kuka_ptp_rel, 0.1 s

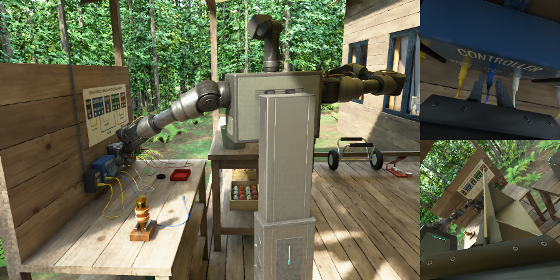R joints 96 83 -80 112 -32 44 -65, 483 -329 1364, 30 91 -29, 76 -42 -50, 3. L joints 37 56 -31 54 -54 -53 -50, 514 737 929, 13 52 -84, 97 -23 0, 25. Torso joints 886. Base. Camera -1148 441 1471, 96 -15 -23, -16 -99 -3

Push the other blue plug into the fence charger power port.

R: PTP_REL {A1 -0.02, A2 0.09, A3 -0.01, A4 -0.01, A5 0.05, A6 0.09, A7 -0.04}
R: GRIP(0.0)
L: PTP_REL {A1 -0.58, A2 0.41, A3 1.41, A4 2.92, A5 -3.57, A6 -1.56, A7 3.30}
